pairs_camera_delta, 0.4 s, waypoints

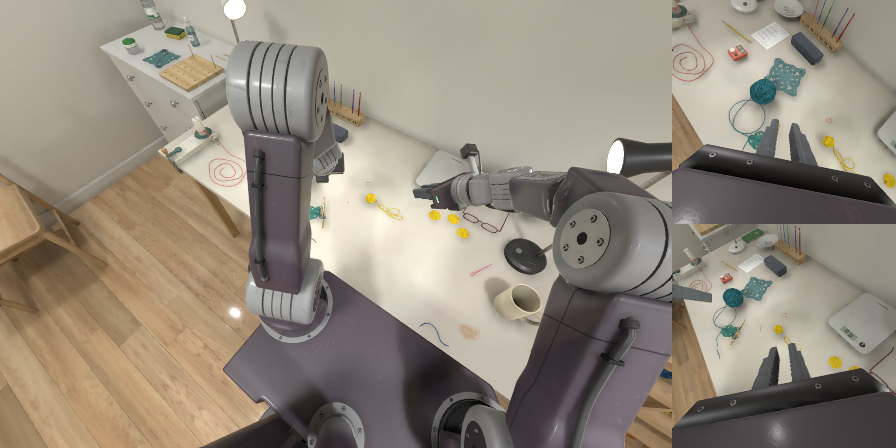R 231 -88 721, -31 -9 95, 88 -41 25, 18. L -41 -156 795, -4 -5 100, 100 -6 4, 20. Camera 1558, 0 -52 -86

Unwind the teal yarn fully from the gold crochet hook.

R: position x=+0 y=+54 z=+90 rotation rx=+0.0 ry=+0.0 rz=+0.1 | L: position x=-1 y=+54 z=+90
